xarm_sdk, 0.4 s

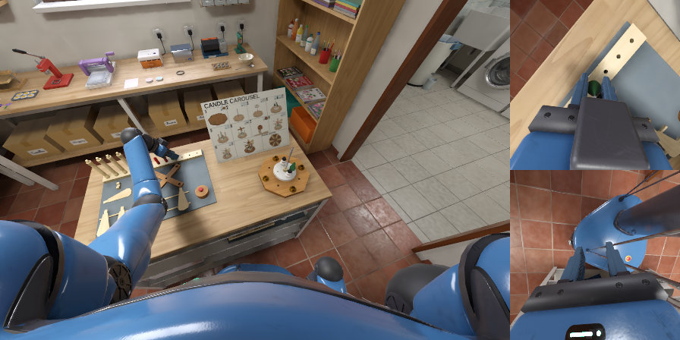R 83 -216 697, -34 1 -94, -58 79 22, 40. L 659 435 830, 36 -27 -89, -60 -80 0, 26. Base. Camera 103 2 1498, 58 2 -82, 3 -100 0
right.set_servo_cartesian([83.4, -215.8, 696.6, 167.1, -15.3, -140.1])
right.set_gripper_position(361)
left.set_servo_cartesian([659.2, 434.5, 830.1, -179.9, -26.8, -37.1])
left.set_gripper_position(240)
base.move(0.0, 0.0, 0.0)

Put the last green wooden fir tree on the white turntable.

right.set_servo_cartesian([83.3, -216.0, 696.7, 167.1, -15.2, -140.1])
left.set_servo_cartesian([651.7, 395.6, 861.8, -179.8, -26.8, -38.9])
left.set_gripper_position(3)
base.move(-0.1, 0.1, 0.0)
